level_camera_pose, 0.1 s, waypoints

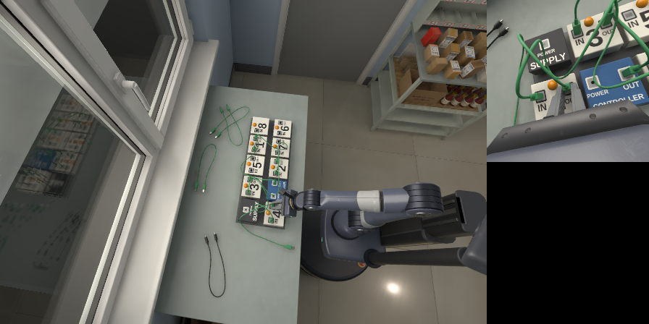R 136 1096 233, -56 83 7, 14 1 99, 15. Base. Camera 1935, -1 93 38, 100 1 0
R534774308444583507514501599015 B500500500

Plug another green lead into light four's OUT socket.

R534777308444582507514501599000
